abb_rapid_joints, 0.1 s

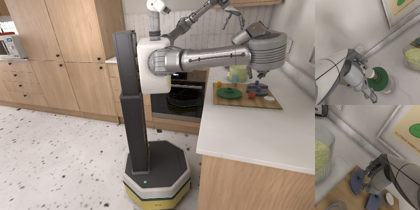R joints 88 57 -66 112 -117 86 -97, 601 -111 984, 6 5 -100, 99 -14 5, 28, tips 15 29 134, 26 73 135, 6 73 135, -11 43 71. L joints 83 79 -40 106 93 -88 31, 623 321 1203, 0 0 -100, -94 34 0, 104, tips 9 10 133, 25 -112 135, 6 -113 135, -11 -113 131. Torso joints 615. Base. Camera 48 -988 1311, 0 88 -47, 100 -3 -6
T_ROB_R: MoveAbsJ [88.0,57.1,-66.4,112.0,-117.1,86.3,-96.8], vmax, fine, tool0;
T_ROB_R: g_MoveTo 27.7;
T_ROB_R: Set_thumb [15.0,28.8,134.2];
T_ROB_R: Set_index [25.5,72.6,135.3];
T_ROB_R: Set_middle [6.4,72.8,134.9];
T_ROB_R: Set_ring [-10.6,43.2,71.2];
T_ROB_L: MoveAbsJ [83.3,78.6,-40.4,106.4,93.5,-87.6,30.8], vmax, fine, tool0;
T_ROB_L: g_MoveTo 103.7;
T_ROB_L: Set_thumb [8.8,10.0,133.1];
T_ROB_L: Set_index [24.9,-112.5,134.8];
T_ROB_L: Set_middle [6.5,-112.6,135.3];
T_ROB_L: Set_ring [-11.3,-113.3,131.3];
Set_torso [614.6];
Set_base [0.0,0.0,0.0];

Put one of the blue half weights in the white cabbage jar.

T_ROB_R: MoveAbsJ [88.4,56.2,-66.5,109.9,-117.1,86.0,-97.9], vmax, fine, tool0;
T_ROB_R: g_MoveTo 28.0;
T_ROB_R: Set_thumb [15.1,28.0,134.4];
T_ROB_R: Set_index [25.5,72.8,135.4];
T_ROB_R: Set_middle [6.4,73.0,135.0];
T_ROB_R: Set_ring [-11.3,43.1,71.1];
